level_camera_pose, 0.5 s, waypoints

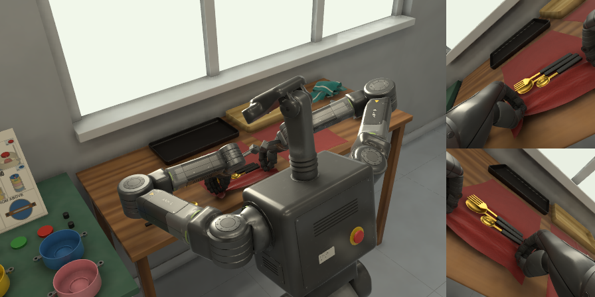R 106 924 1250, -3 100 -5, -56 3 83, 0, tips 15 48 120, 21 55 124, 4 54 123, -12 54 122, -28 56 109. L -56 923 1146, 5 100 1, 57 -3 -82, 0, tips 13 -48 121, 21 -52 125, 4 -53 123, -12 -51 122, -28 -53 109. Base. Camera 937, -3 55 83, 100 6 0
R527731562497600495444503583000t500500500i500500500m500500500r500500500l500500500 L486731536505600501557497418000t500500500i500500500m500500500r500500500l500500500 B500500500

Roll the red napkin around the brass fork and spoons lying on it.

R526729563501600491444507583000t504516492i499489496m500499500r500499500l500501500 L485729537508600497556493417000t505483492i499512495m501504499l500501500 B501500500
